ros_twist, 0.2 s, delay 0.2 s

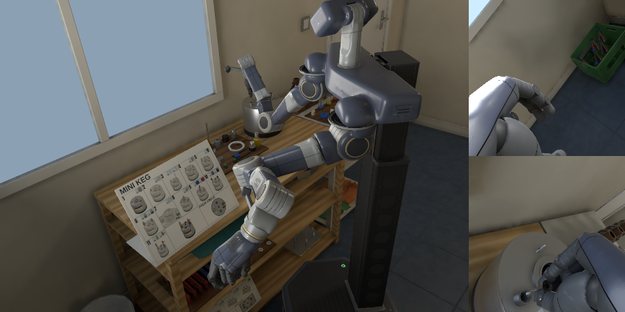R 304 -685 237, -1 -5 -100, -25 -97 5, 0, tips 15 38 124, 16 55 126, 7 45 62, -10 42 56, -22 42 51. L 445 502 258, 0 0 -100, -95 -33 0, 45, tips 15 -17 124, 24 -76 126, 7 -77 125, -10 -40 66, -21 -39 60. Base. Camera 406 1125 979, 1 -85 -52, -100 4 -8

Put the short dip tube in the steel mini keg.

right_twist: {linear: {x: 0.001, y: 0.001, z: -0.028}, angular: {x: 0.05, y: 0.07, z: 0.00}}
right_gripper: {position: 0.000}
right_thumb: {thumb_x: 0.000, thumb_y: 0.000, thumb_z: 0.000}
right_index: {index_x: 0.000, index_y: 0.000, index_z: 0.000}
right_middle: {middle_x: 0.000, middle_y: 0.000, middle_z: 0.000}
right_ring: {ring_x: 0.000, ring_y: 0.000, ring_z: 0.000}
right_little: {little_x: 0.000, little_y: 0.000, little_z: 0.000}
left_twist: {linear: {x: 0.000, y: 0.000, z: 0.000}, angular: {x: 0.00, y: 0.00, z: 0.00}}
left_gripper: {position: 0.044}
left_thumb: {thumb_x: 0.000, thumb_y: 0.000, thumb_z: 0.000}
left_index: {index_x: 0.000, index_y: 0.000, index_z: 0.000}
left_middle: {middle_x: 0.000, middle_y: 0.000, middle_z: 0.000}
left_ring: {ring_x: 0.000, ring_y: 0.000, ring_z: 0.000}
left_little: {little_x: 0.000, little_y: 0.000, little_z: 0.000}
cmd_vel: {linear: {x: 0.000, y: 0.000}, angular: {z: 0.00}}
